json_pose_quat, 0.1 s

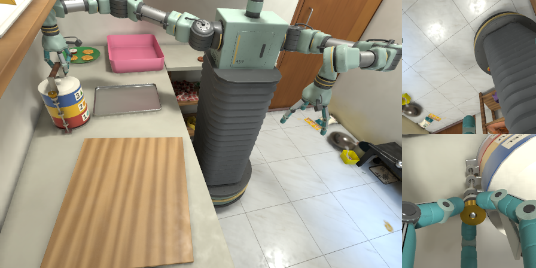R 6 -808 207, 0 -1 -100, 85 -53 0, 21, tips 0 -14 143, 18 7 145, -19 11 146. L 438 113 237, 0 0 -100, 0 -100 0, 142, tips 0 82 147, 71 -41 147, -71 -41 147. Base. Camera 987 -434 732, -70 20 -69, 18 98 10
{"right": {"position": [0.006, -0.808, 0.207], "rotation": [0.003, 0.874, 0.487, -0.001], "gripper": 0.021, "thumb": [0.000, -0.014, 0.143], "index": [0.018, 0.007, 0.145], "middle": [-0.019, 0.011, 0.146]}, "left": {"position": [0.438, 0.113, 0.237], "rotation": [0.001, -1.000, 0.000, 0.001], "gripper": 0.142, "thumb": [0.000, 0.082, 0.147], "index": [0.071, -0.041, 0.147], "middle": [-0.071, -0.041, 0.147]}, "base": [0.000, 0.000, 0.000]}

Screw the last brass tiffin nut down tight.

{"right": {"position": [0.004, -0.806, 0.208], "rotation": [0.001, 0.873, 0.487, -0.001], "gripper": 0.006, "thumb": [0.000, -0.011, 0.141], "index": [0.004, 0.002, 0.138], "middle": [-0.003, 0.001, 0.138]}, "left": {"rotation": [0.001, -1.000, 0.000, 0.000]}}
